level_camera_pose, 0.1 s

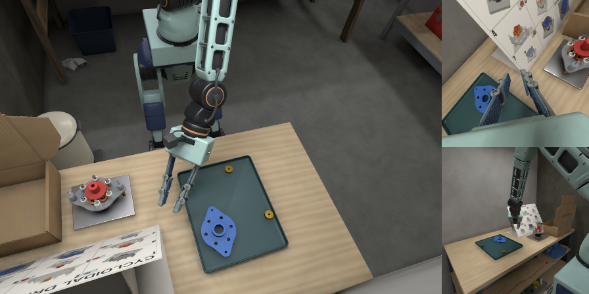R -71 689 288, -28 73 -62, -91 0 41, 30. Base. Camera 806, 6 83 55, 100 -8 0
R482672322472573438409500541030 B500500500

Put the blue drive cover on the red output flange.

R495674319479573435405500531030
